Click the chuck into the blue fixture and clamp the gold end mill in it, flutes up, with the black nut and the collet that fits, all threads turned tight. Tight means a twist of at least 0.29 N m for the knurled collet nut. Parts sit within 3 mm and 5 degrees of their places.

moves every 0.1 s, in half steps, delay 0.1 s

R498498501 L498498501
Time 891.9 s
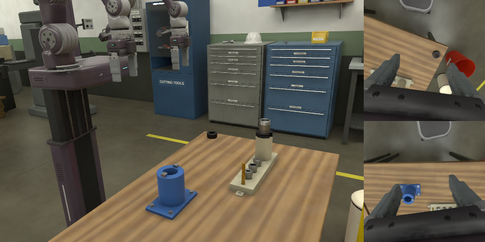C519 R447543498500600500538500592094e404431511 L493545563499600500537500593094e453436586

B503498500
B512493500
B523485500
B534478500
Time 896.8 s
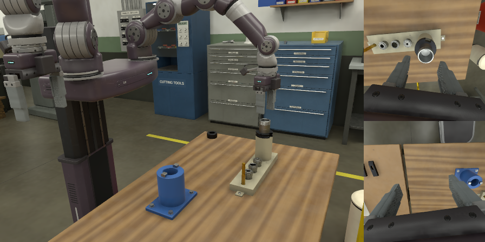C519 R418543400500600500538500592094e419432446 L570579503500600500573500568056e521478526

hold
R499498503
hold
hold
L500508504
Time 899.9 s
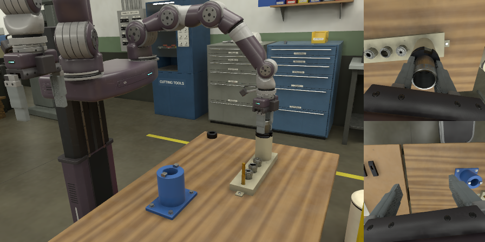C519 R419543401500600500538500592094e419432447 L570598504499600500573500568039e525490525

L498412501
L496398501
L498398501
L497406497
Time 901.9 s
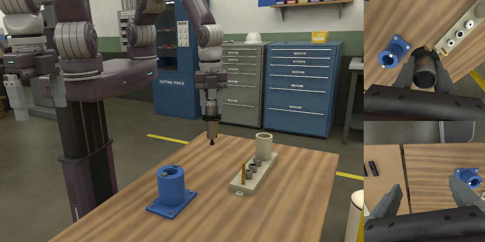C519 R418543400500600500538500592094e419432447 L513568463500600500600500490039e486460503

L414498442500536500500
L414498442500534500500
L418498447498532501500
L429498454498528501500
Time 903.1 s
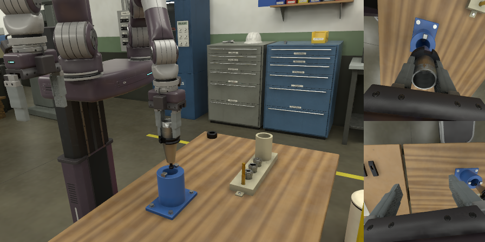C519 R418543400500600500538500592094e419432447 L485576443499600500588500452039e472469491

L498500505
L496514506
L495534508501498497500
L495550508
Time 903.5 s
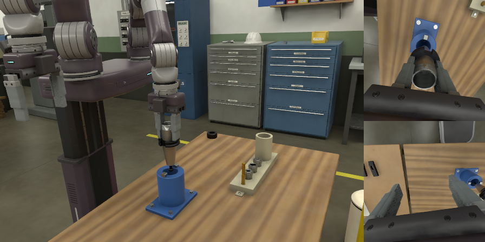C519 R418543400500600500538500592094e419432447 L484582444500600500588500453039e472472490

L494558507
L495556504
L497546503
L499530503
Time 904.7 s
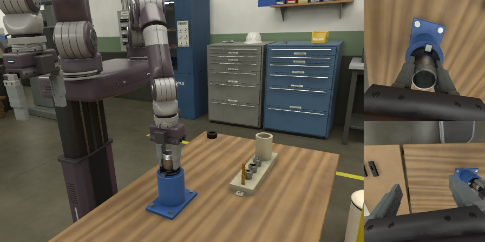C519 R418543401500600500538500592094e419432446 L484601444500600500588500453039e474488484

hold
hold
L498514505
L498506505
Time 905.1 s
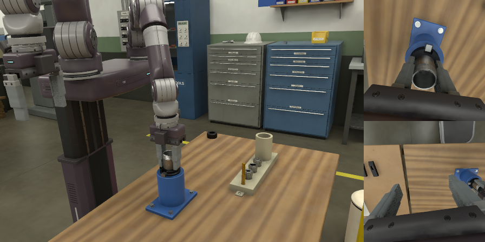C519 R418543401500600500538500592094e419432446 L484601444500600500589500454039e474488484

L498496505
L498488505
hold
hold
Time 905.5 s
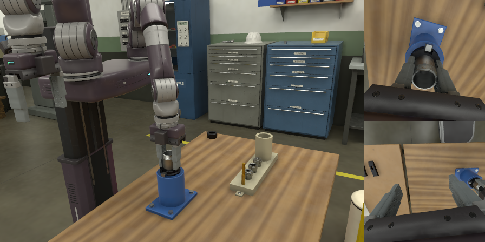C519 R419543400500600500538500592094e419432447 L484601444500600500589501454039e473487484

L498486505
hold
L500488504
L500494504
L499506503499500498514
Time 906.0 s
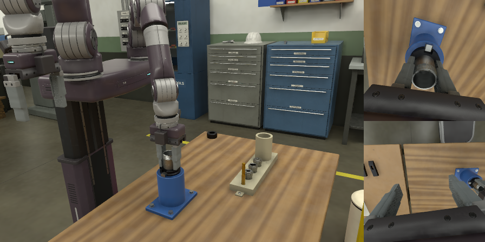C519 R418543400500600500538500592094e419432447 L484601444500600500589501454039e473487484

L499508503
hold
hold
L498506505
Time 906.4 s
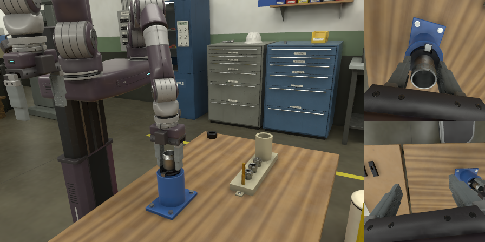C519 R418543401500600500538500592094e419432447 L484601444500600501589500453053e473488484

L498496505
L498478505
L500448504
L502428506
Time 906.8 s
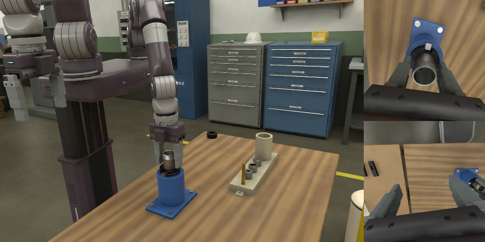C519 R418543400500600500538500592094e419432447 L484596444500600500589500454053e473483485

L517434511
L536448516
L563476526
L585500533
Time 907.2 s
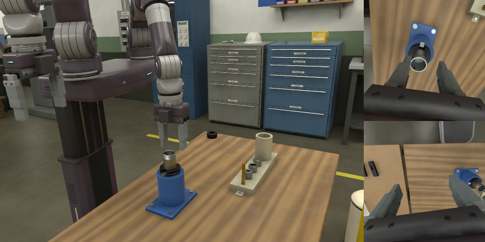C519 R418543401500600500538500592094e419432447 L494586448500600500589500453053e477475490

L595514537
L599522538500500500492
L599530538
L595534537
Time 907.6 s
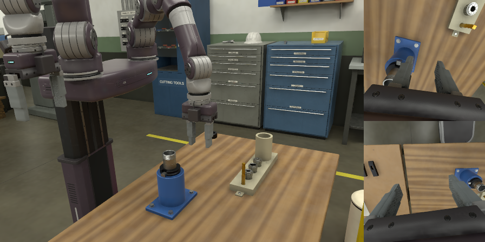C519 R418543401500600500538500592094e419432447 L513590454499600500588501453045e491480494

L595538537
L595540537
L593546538
L590550535
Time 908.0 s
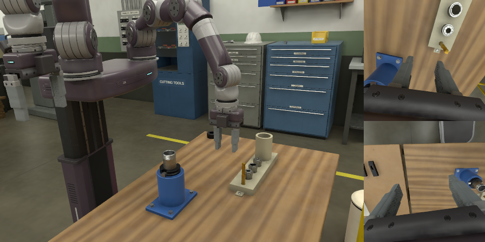C519 R418543401500600500538500592094e419432447 L534599462499600500589501453045e504491498

L578550533
L565546527
L540538517
L516530509
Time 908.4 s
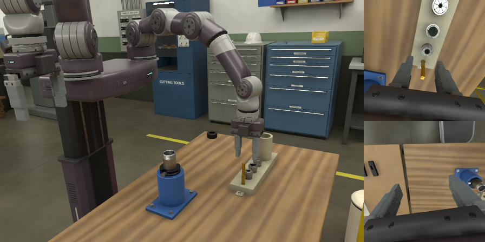C519 R418543401500600500538500592094e419432447 L548610467499600500588501453045e511504502

L503516503
hold
L499498503499500498500
hold
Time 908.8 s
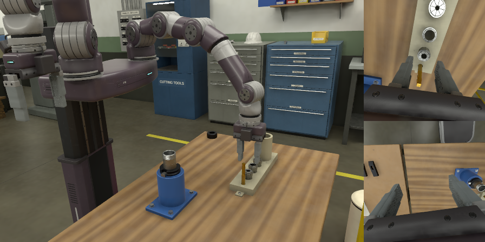C519 R418543400500600500538500592094e419432447 L548611467500600500588500453045e512506503

hold
L499510503
L498522501
L498538501
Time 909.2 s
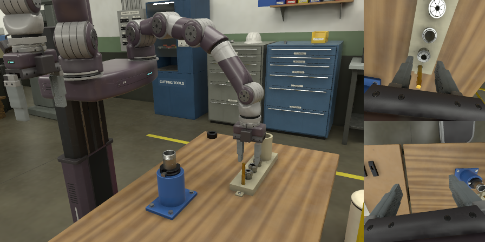C519 R418543401500600500538500592094e419432447 L548615467500600500588500453045e512509502

L499546503
L497542503
L499528503
L499514503
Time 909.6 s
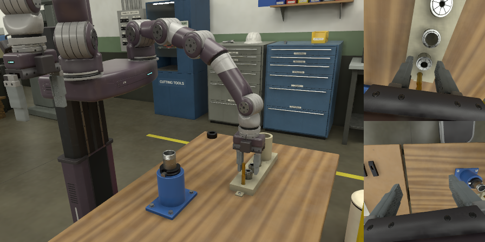C519 R418543401500600500538500592094e419432447 L548623467500600500588500453045e511518503

hold
hold
L499498503500500500460
L499498503500500500460
L499498503500500500464
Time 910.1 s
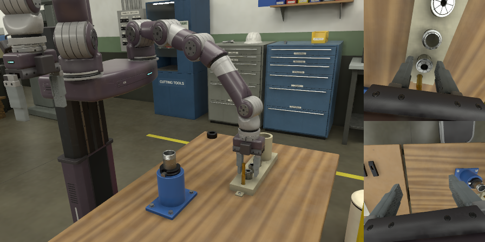C519 R418543401500600500538500592094e419432447 L548623467500600500588500453031e511519503

hold
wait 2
L499486503
L499470503
L499444503
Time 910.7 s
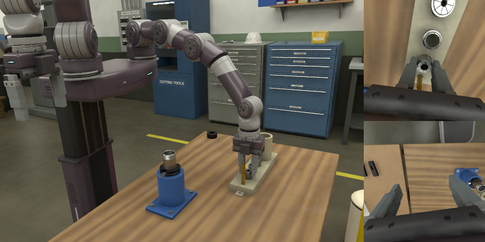C519 R418543401500600500538500592094e419432447 L548622467500600500588500453031e511516503

L496422501
L489410498500500500500
L475410495
L453414488
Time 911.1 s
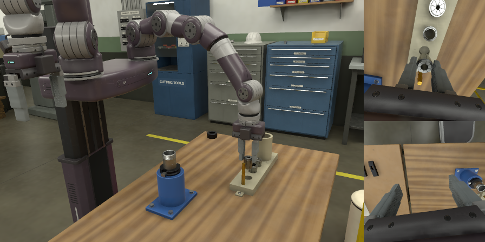C519 R418543401500600500538500592094e419432447 L547606467501600500589499454031e510497502

Re500502500 L432418478e463412482
L420424474
L415434472
L407446468
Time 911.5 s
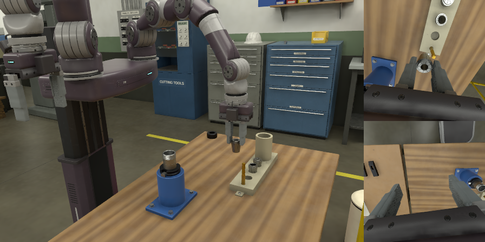C519 R418543401500600500538500592094e419432447 L532589461501600500589499454031e500479499

L403458468
L398466467
L398470466
L397472464
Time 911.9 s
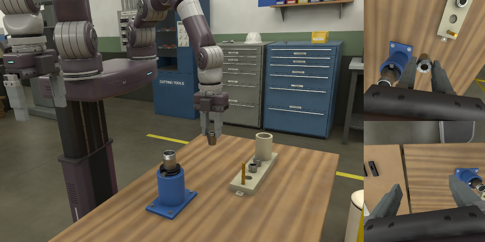C519 R418543401500600500538500592094e419432447 L511581454501600500589499454031e487471495

L398474466
L403476470
L415480472
L439498480
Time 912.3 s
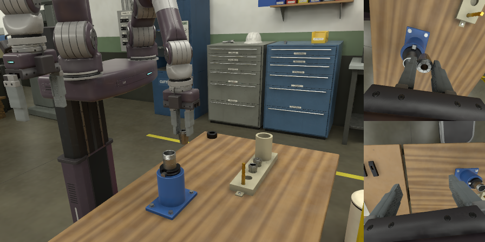C519 R418543401500600500538500592094e419432447 L489575445501600500589499454031e474468492

L464514490
L484524497
L496524500
L499514503
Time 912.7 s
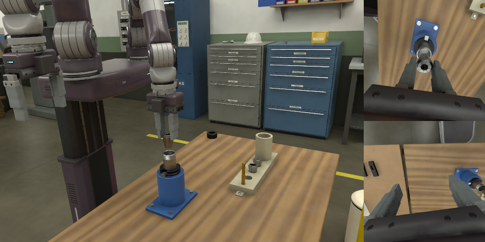C519 R418543401500600500538500592094e419432447 L484579444501600500589500453031e472471489

hold
L499498503
hold
hold
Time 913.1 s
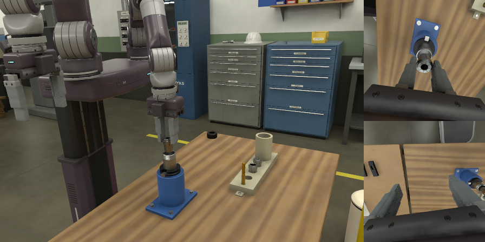C519 R418543401500600500538500592094e419432447 L484581444500600500589500453031e472472489

L499504503498500501500
L500514504
L500524504
L499528503
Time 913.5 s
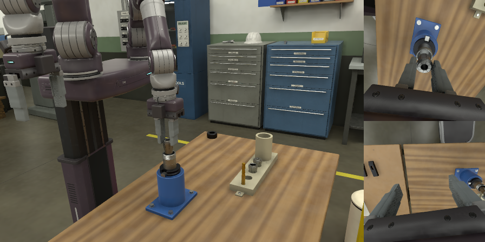C519 R418543401500600500538500592094e419432447 L484583444500600500589500453031e472474488

L499524503
L501518502
L501514504
L499510503
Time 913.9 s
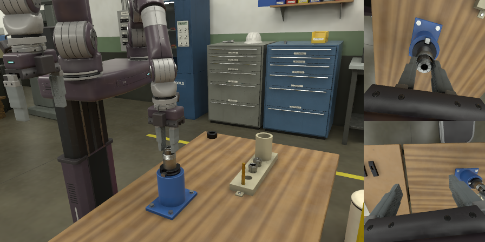C519 R418543400500600500538500592094e419432447 L484589444500600500589500453031e473478487

L499504503
hold
hold
L499502503500500500513
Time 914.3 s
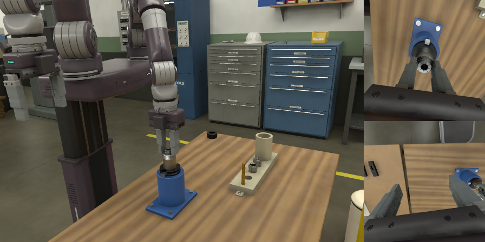C519 R418543401500600500538500592094e419432447 L484590444500600500589500453031e473478486

hold
hold
hold
L499490503
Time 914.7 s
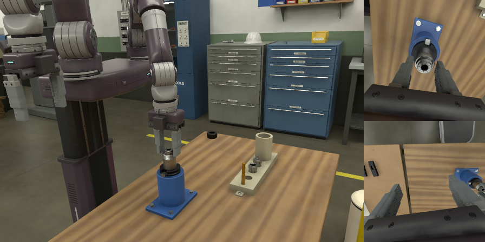C519 R418543400500600500538500592094e419432447 L484590444500600500589500453044e473478486

L500478504
L508472505
L524470508
L550478513
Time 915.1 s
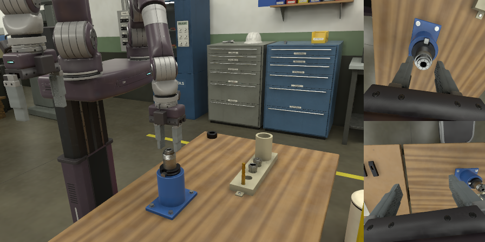C519 R418543401500600500538500592094e419432447 L486585444500600500588500453044e474475488

L576494521
L594508525
L602520526
L602530528500500500483
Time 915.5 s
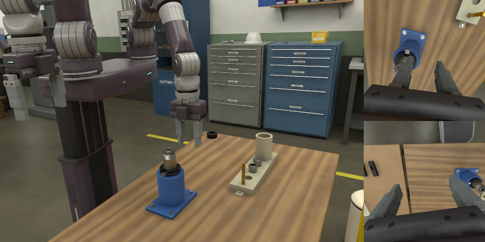C519 R418543401500600500538500592094e419432447 L508587450499600500588501453039e486477491

L602534528
L600538527
L597544526
L590546524
